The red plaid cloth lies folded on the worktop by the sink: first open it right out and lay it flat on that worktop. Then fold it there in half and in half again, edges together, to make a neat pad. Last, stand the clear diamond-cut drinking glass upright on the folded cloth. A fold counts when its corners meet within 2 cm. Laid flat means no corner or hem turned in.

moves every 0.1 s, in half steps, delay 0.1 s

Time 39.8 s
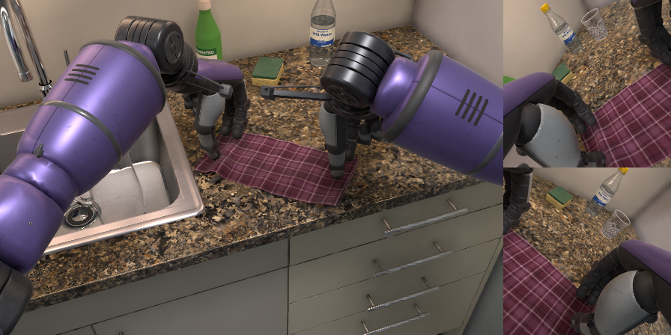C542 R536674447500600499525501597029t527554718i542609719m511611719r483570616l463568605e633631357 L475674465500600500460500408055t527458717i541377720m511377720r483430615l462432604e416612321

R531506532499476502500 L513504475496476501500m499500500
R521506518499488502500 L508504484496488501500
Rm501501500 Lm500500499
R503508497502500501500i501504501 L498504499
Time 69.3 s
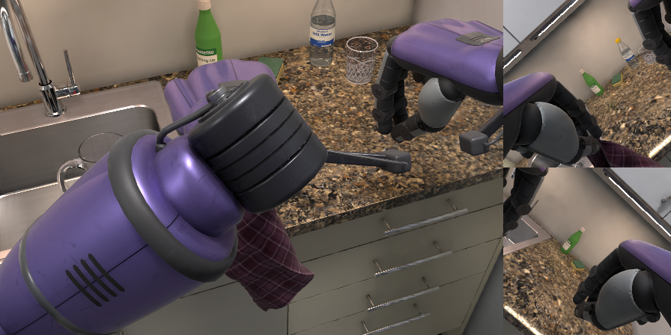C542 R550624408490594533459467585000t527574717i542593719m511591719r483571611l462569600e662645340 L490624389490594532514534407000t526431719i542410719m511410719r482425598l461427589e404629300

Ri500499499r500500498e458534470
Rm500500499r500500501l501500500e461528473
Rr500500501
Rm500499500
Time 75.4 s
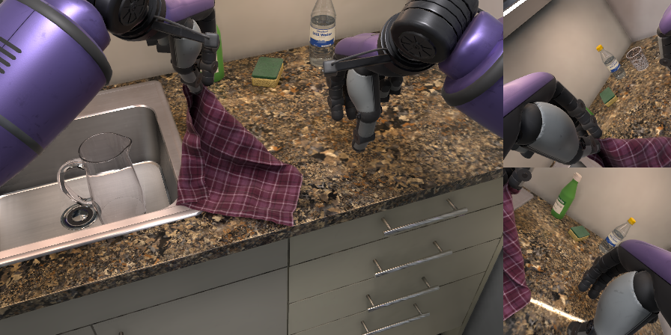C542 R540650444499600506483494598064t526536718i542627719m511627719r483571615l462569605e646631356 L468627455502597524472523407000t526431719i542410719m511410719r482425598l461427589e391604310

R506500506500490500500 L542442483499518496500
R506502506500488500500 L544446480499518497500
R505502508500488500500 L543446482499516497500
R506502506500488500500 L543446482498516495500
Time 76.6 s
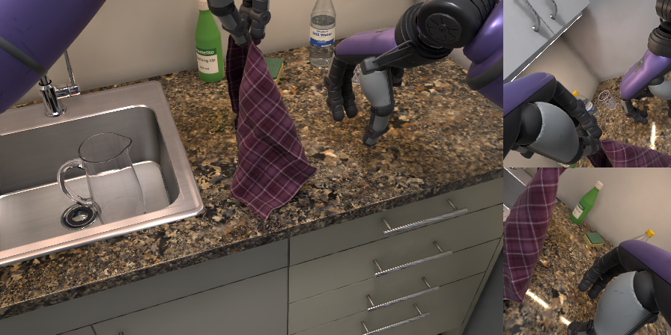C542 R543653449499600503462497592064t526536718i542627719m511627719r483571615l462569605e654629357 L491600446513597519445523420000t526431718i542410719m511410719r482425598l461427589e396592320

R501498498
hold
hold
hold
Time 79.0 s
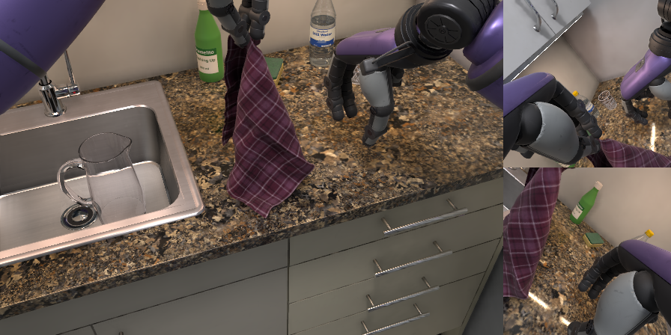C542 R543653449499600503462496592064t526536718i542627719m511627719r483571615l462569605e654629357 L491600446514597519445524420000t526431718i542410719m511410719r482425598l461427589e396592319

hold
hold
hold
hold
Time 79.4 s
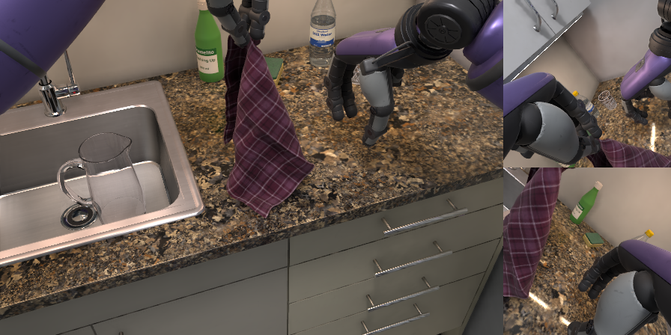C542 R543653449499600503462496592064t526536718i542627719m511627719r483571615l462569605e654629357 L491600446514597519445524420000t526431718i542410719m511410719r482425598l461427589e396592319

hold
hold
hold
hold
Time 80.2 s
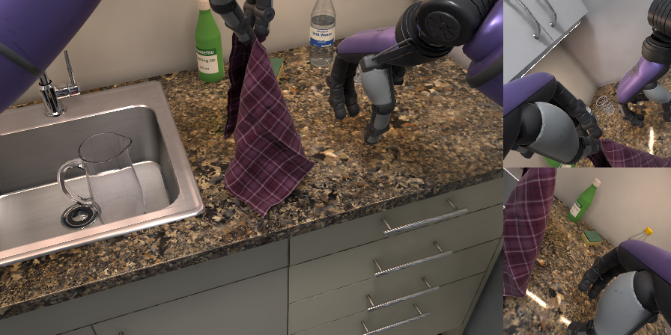C542 R545653451500600502464498593064t526536718i542627719m511627719r483571615l462569605e654628358 L493596443516596521442526423000t526431718i542410719m511410719r482425598l461427589e395592319

R520498522498506499500 L532460469505520493500e513494511
R519500524498508499500 L535462474505520493500
R518500521500508500500 L534464478502520494500
R515498518500508500500 L535468481502518494500
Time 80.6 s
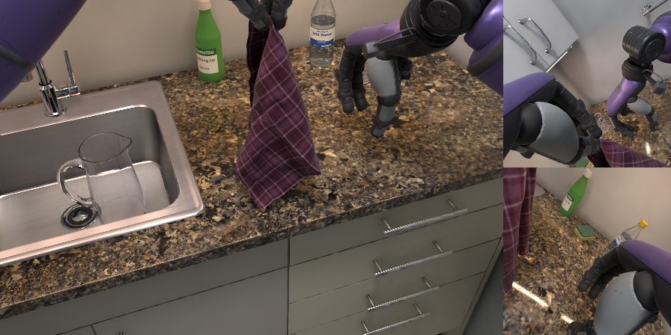C542 R549653457500600500469500595064t526536718i542627719m511627719r483571615l462569605e654626359 L501588437523594523433533434000t526431718i542410719m511410719r482425598l461427589e395591319

R511498517 L535472487502518494500
R508498518503506499500 L533478491502518494500
R508500518503508499500 L534480495502520494500
R507500515502508501500 L536480496502520494500
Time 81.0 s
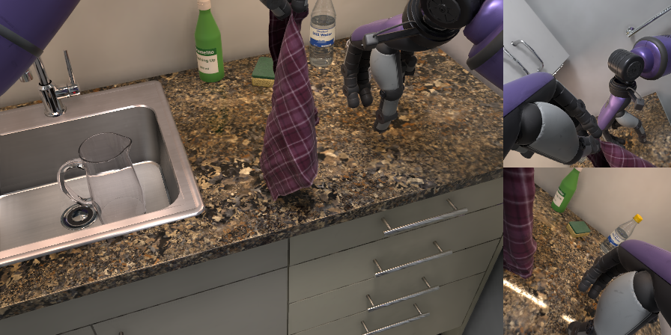C542 R552654461500600499473501596064t526536718i542627719m511627719r483571615l462569605e653625360 L508582435529593522425536444000t526431718i542410719m511410719r482425598l461427589e399590322

R507500515502506501500 L536480496504520495500
R508498514502504501500 L534482495504518495500
R505498508 L521488495501510496500
R502498501501502498500
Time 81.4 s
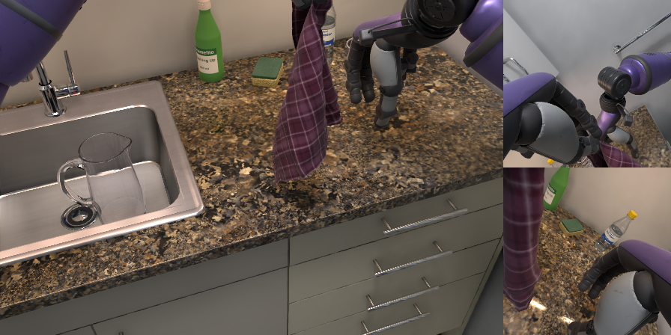C542 R553654465500600499478501597064t526536718i542627719m511627719r483571615l462569605e652624361 L516579434535592519419540457000t526431718i542410719m511410719r482425598l461427589e405590326

hold
hold
hold
hold
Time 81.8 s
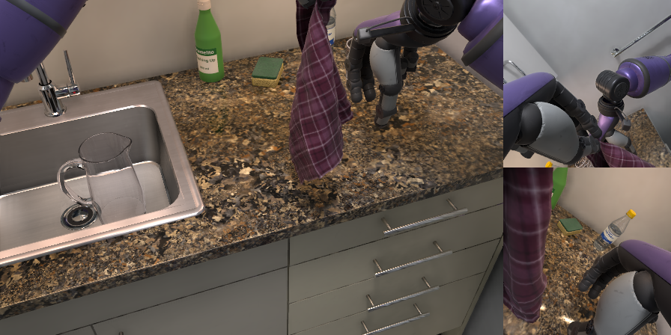C542 R553654465501600499478501598064t526536718i542627719m511627719r483571615l462569605e651624361 L517578434536591518419540458000t526431718i542410719m511410719r482425598l461427589e406590326

hold
R501498498
hold
hold
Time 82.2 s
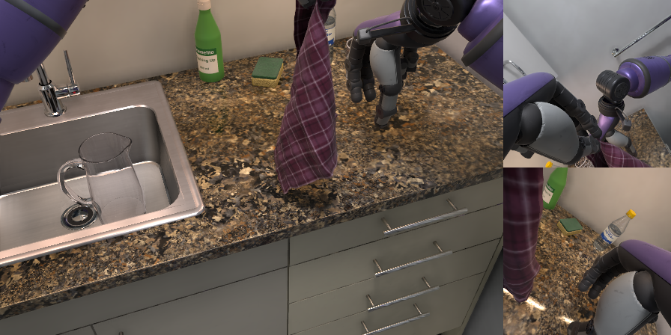C542 R553654465501600500478501598064t526536718i542627719m511627719r483571615l462569605e651624361 L517578434536591518419541458000t526431718i542410719m511410719r482425598l461427589e406590326

hold
hold
hold
hold
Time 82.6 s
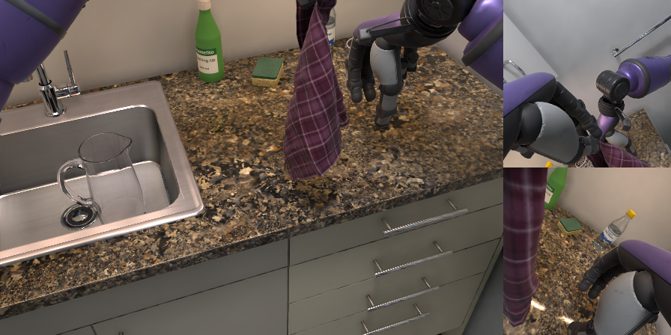C542 R553654465501600500478501598064t526536718i542627719m511627719r483571615l462569605e651624361 L517578434536591518419541458000t526431718i542410719m511410719r482425598l461427589e406590326

hold
hold
hold
hold
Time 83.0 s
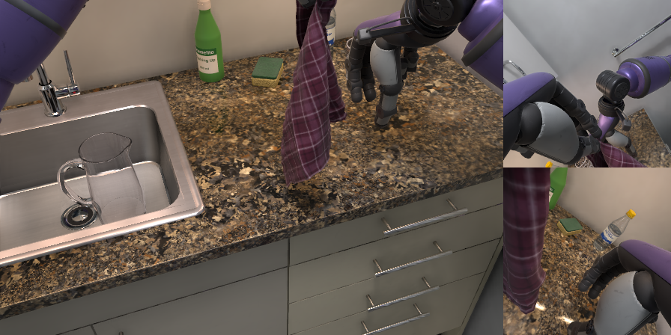C542 R553654465501600500478501598064t526536718i542627719m511627719r483571615l462569605e651624361 L517578434536591518419541458000t526431718i542410719m511410719r482425598l461427589e406590326

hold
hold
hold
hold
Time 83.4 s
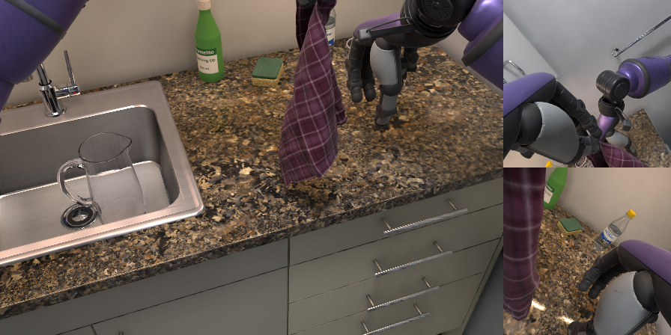C542 R553654465501600500478501598064t526536718i542627719m511627719r483571615l462569605e651624361 L517578434536591518419541458000t526431718i542410719m511410719r482425598l461427589e406590326

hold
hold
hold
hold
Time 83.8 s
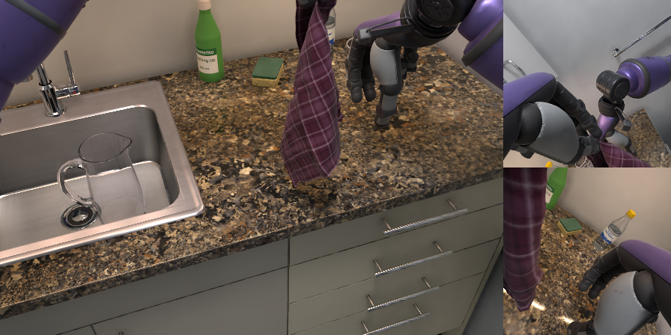C542 R553654465501600500478501598064t526536718i542627719m511627719r483571615l462569605e651624361 L517578434536591518419541458000t526431718i542410719m511410719r482425598l461427589e406590326

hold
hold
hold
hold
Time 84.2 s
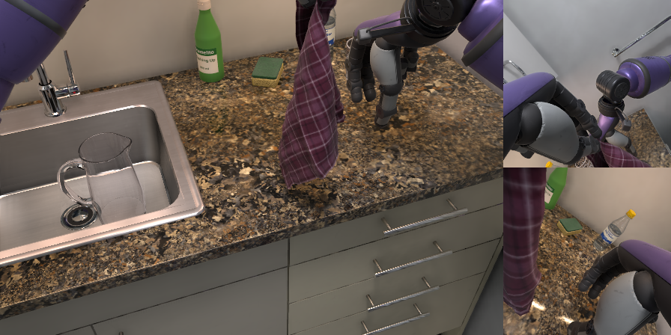C542 R553654465501600500478501598064t526536718i542627719m511627719r483571615l462569605e651624361 L517578434536591518419541458000t526431718i542410719m511410719r482425598l461427589e406590326

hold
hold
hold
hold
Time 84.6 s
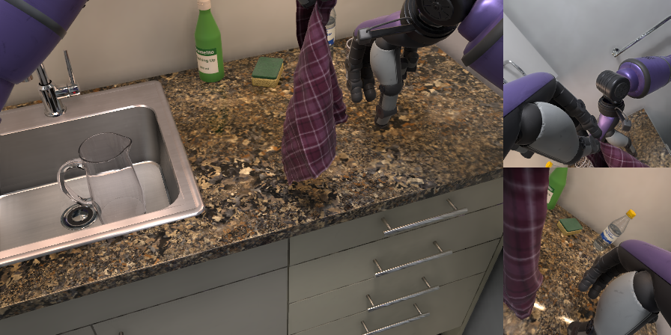C542 R553654465501600500478501598064t526536718i542627719m511627719r483571615l462569605e651624361 L517578434536591518419541458000t526431718i542410719m511410719r482425598l461427589e406590326

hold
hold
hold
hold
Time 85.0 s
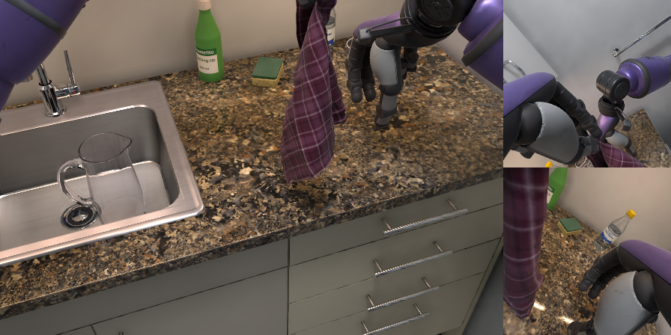C542 R553654465501600500478501598064t526536718i542627719m511627719r483571615l462569605e651624361 L517578434536591518419541458000t526431718i542410719m511410719r482425598l461427589e406590326

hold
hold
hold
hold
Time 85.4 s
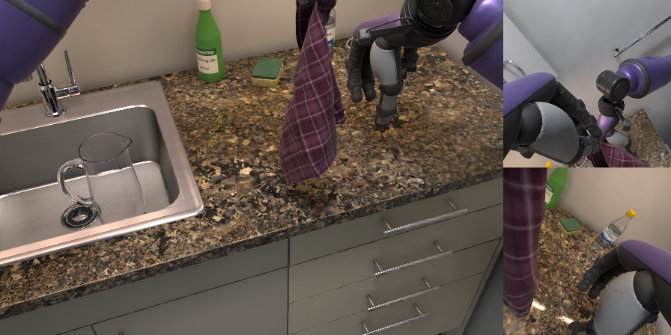C542 R553654465501600500478501598064t526536718i542627719m511627719r483571615l462569605e651624361 L517578434536591518419541458000t526431718i542410719m511410719r482425598l461427589e406590326

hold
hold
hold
R499498497 L474516495499496502500
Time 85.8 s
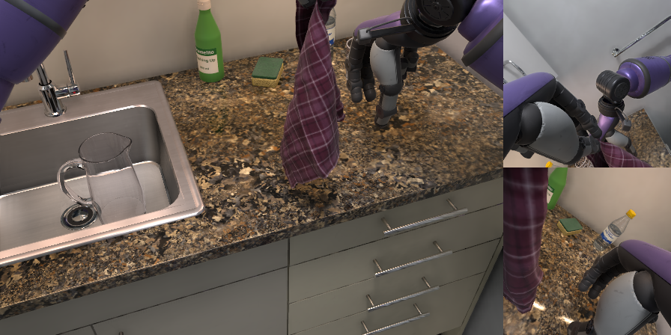C542 R553654465501600500478501598064t526536718i542627719m511627719r483571615l462569605e651624361 L517578434536591518419541458000t526431718i542410719m511410719r482425598l461427589e406590326

R497498497 L450534492499494504500
R494498494e488492509 L433544491499492502500
R490496492 L433546492497492501500
R492496493 L439546493497494503500
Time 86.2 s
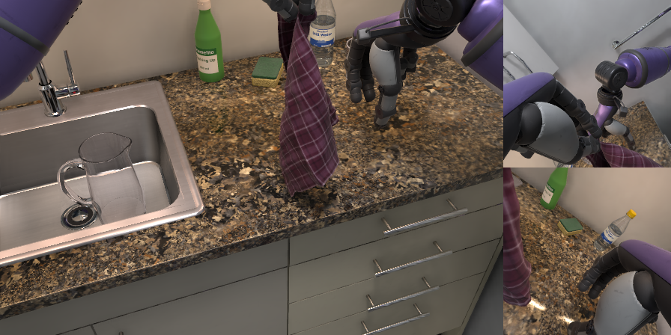C542 R553654465501600499478501598064t526536718i542627719m511627719r483571615l462569605e651624361 L508584433534592520420539454000t526431718i542410719m511410719r482425598l461427589e400593321

R492496493 L444546495496494505500
R489498490 L444550497495494507500
R484498486 L444552497494494506500
R484498486 L444552497494494506500
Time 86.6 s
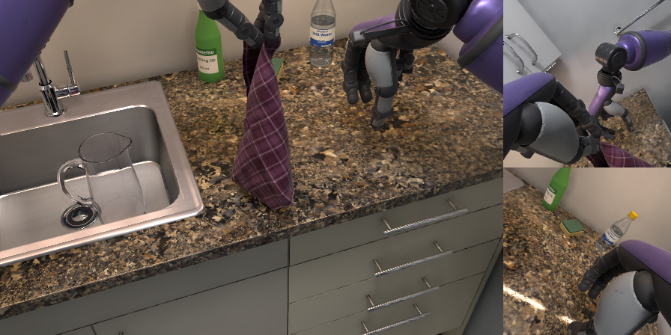C542 R551654464501600500478501598064t526536718i542627719m511627719r483571615l462569605e650624361 L495595433531593520422537450000t526431718i542410719m511410719r482425598l461427589e393599314

R484498486 L446552495496494505500e487508484
R485498484 L446550495498494506500
R483498483 L446552495496494505500
R482498485 L446550497496494505500
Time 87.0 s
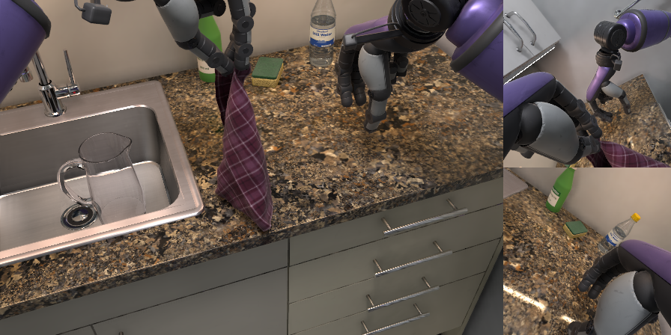C542 R547654461501600500479500598064t526536718i542627719m511627719r483571615l462569605e648625361 L483607432527595518423533445000t526431718i542410719m511410719r482425598l461427589e386602307

R484498486 L446552497495494507500
R484498486 L446552497495494507500
R484496486 L446550497496494505500
R482496485 L444550497498492506500
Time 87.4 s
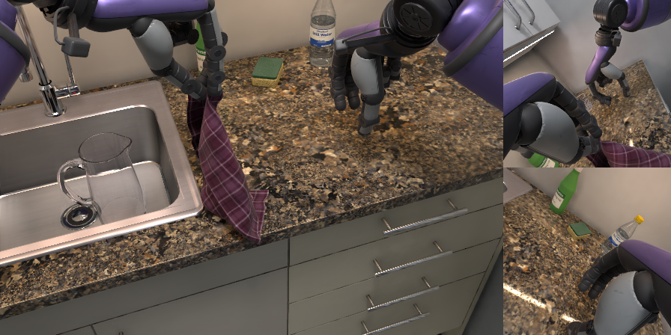C542 R543654459501600500479500598064t526536718i542627719m511627719r483571615l462569605e646625361 L471618432523596517425528441000t526431718i542410719m511410719r482425598l461427589e382605301

R480498484 L444552497498490506500
R475498480500498500500 L444550495496490505500
R473498480500496500500 L444548495496490505500
R468498478500496500500 L444546497496488505500
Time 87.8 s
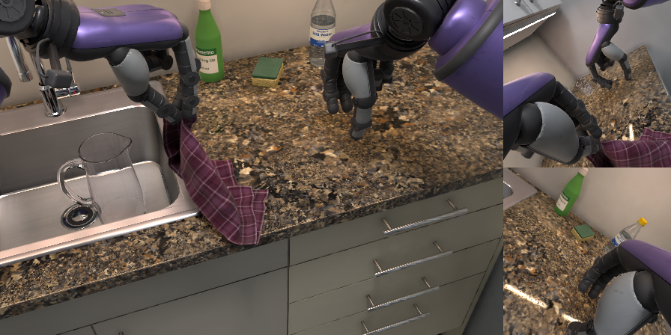C542 R539654456501600500478500598064t526536718i542627719m511627719r483571615l462569605e643626361 L459630432519597516428525435000t526431718i542410719m511410719r482425598l461427589e378608294

R464498476500496500500 L441548498495486507500
R460498475500496500500 L439546497495484507500
R461498473500494500500 L440544495496482505500
R461498473500494500500 L440544495496482505500
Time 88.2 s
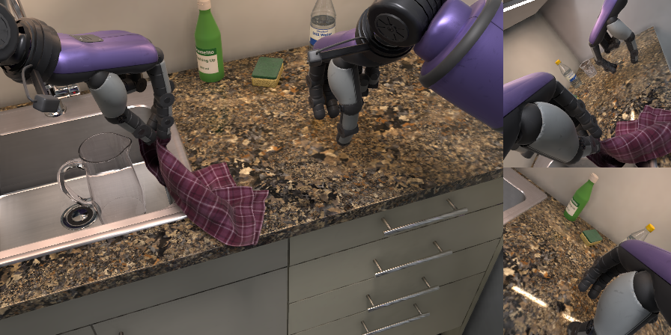C542 R531654451501600500475500597064t526536718i542627719m511627719r483571615l462569605e638627360 L446640432514598514434520428000t526431718i542410719m511410719r482425598l461427589e375609289

R459496472499494502500e468492505 L440542495496484505500
R456496473499494502500 L440544495495484507500
R462498476 L444542497495484507500e501500503
R476498483500498500500 L467524497
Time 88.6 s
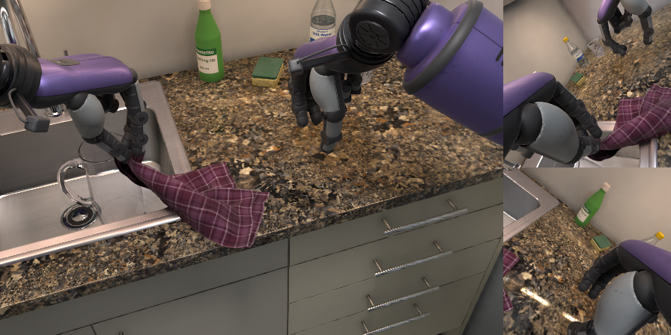C542 R523654446501600500471500596064t526536718i542627719m511627719r483571615l462569605e633626360 L432650431510599512443516419000t526431718i542410719m511410719r482425598l461427589e371611283

L488504498
hold
hold
R501498498
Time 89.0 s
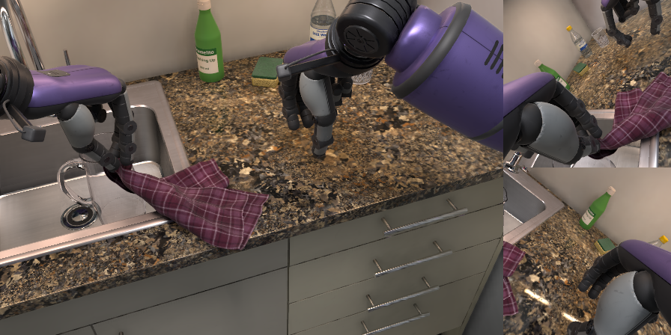C542 R519654444501600500470500596064t526536718i542627719m511627719r483571615l462569605e631626360 L427654431508599511446514417000t526431718i542410719m511410719r482425598l461427589e370610281

hold
R499496497
R499496497 L501496498
R499498497
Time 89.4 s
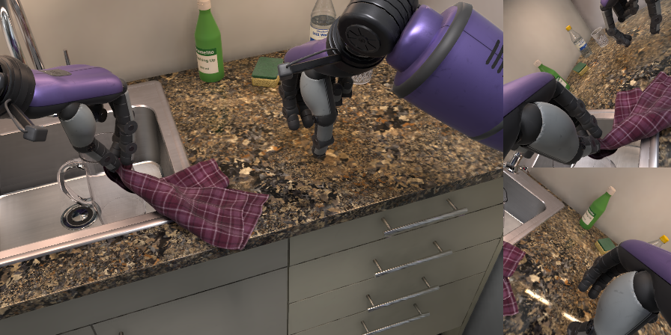C542 R519654444501600500470501596064t526536718i542627719m511627719r483571615l462569605e631626360 L428654431508599511446514417000t526431718i542410719m511410719r482425598l461427589e370610281

L499498497
hold
hold
R473500480502506501500t500509500i500492500m500491500
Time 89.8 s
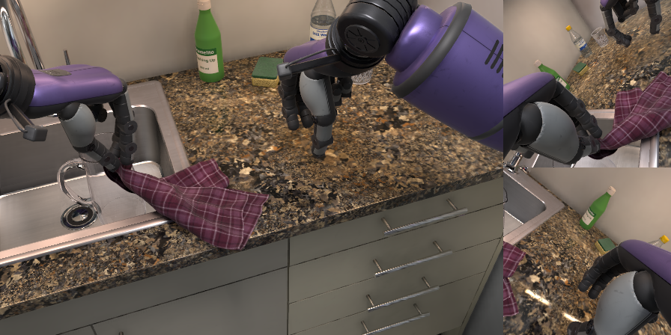C542 R519654444501600500470501596064t526536718i542627719m511627719r483571615l462569605e631626360 L427654431508599511446514417000t526431718i542410719m511410719r482425598l461427589e370610281

R447506464500514500500t500513500i500489500m500487500
R430510453501518498500t500512500i500488500m500489500 L499498497
R429508455501518498500t500503499i499499500m500499499l501500499
R434508454501516498500t500508498i499497499m500496498r500500496l501500496
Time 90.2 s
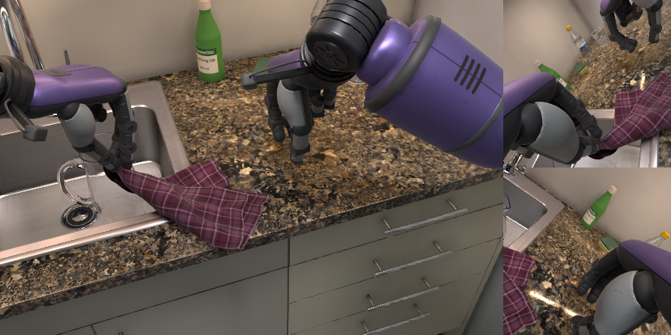C542 R508656438500600499481501598039t527549718i542615719m511614719r483571615l462569605e622628358 L427654431508599511446514417000t526431718i542410719m511410719r482425598l461427589e370610281

R437510456501516498500t500501500i500499500m500498500r500499500l501500500e427486490
R435512455501516498500t500506499i500495499m500495499r500500498l500500498e439470503
R435514457500516500500t501510498i499494499m499494499r500501495l501501496e447456517
R436516460500516500500t500499500i500501500m500500501r500500502l500500501e450448520
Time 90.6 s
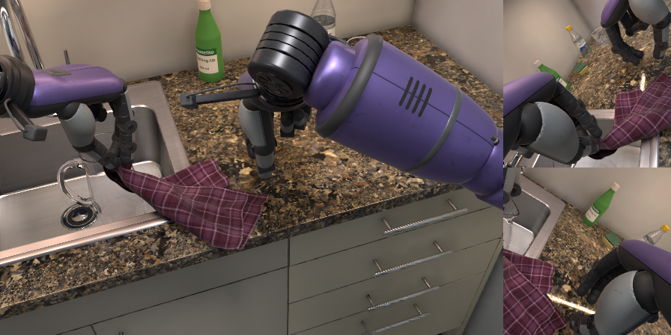C542 R494659429501600499494501600031t527554717i541613718m511611718r483570613l463569602e608626356 L427654431508599512446514417000t526431718i542410719m511410719r482425598l461427589e370610281

R440520461497516501500t500501500i500500501m500500501r500500501l500500501e449446518
R440520459497514501500t499492502i501502501m500504501r500500504l500500503e446446514
R446520461497514501500l501500502e447450511
R467510475497508501500e464466506
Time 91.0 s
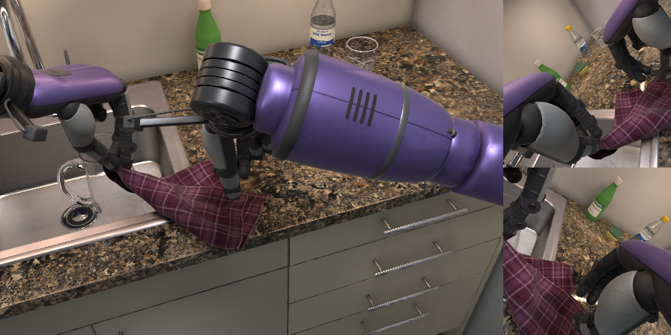C542 R481664421501600499507501600033t526553717i541612719m511612719r483570614l462569603e597616359 L427654431508599512446514417000t526431718i542410719m511410719r482425598l461427589e370610281

R488500491
R503496499
hold
hold
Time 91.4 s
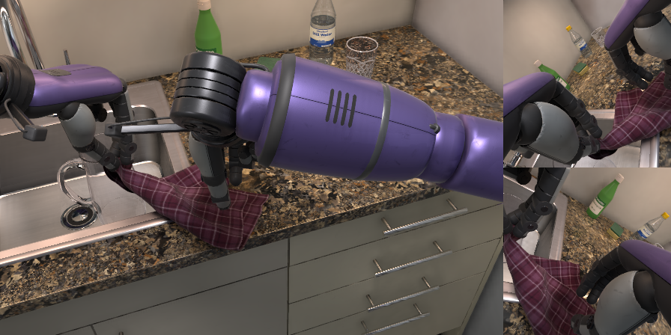C542 R479665419501600498509502600036t526551718i542613719m511613719r483570615l463569604e593612360 L428654431508599512446514417000t526431718i542410719m511410719r482425598l461427589e370610281

hold
R502520501e501490504
R505540504e505486510
R505542504e505486510
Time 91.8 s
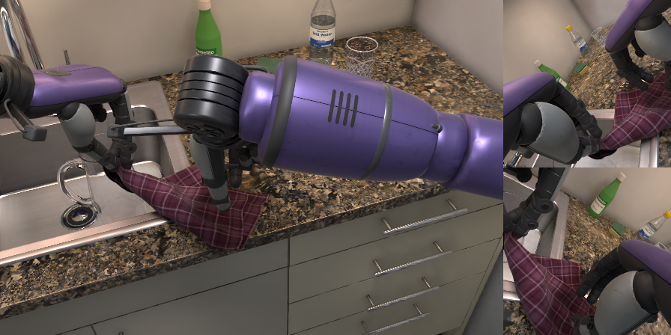C542 R479668419501600498509502600036t526551718i542613719m511613719r483570615l463569604e594612361 L427654431508599512446514417000t526431718i542410719m511410719r482425598l461427589e370610281

R502528501e502488507
R499518497e498488506
R502518494e497490503
Re496494501
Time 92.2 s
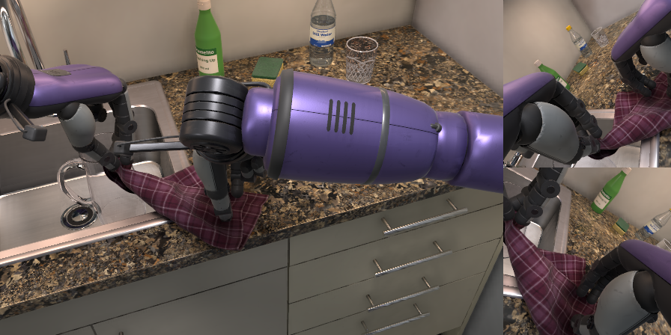C542 R479674420500600498509502600036t526551718i542612719m511613719r483570615l463569604e596609363 L427654431508599512446514417000t526431718i542410719m511410719r482425598l461427589e370610281

hold
Ri500501501
hold
Rt500501500
R501510496t500505500i500496500m500496500
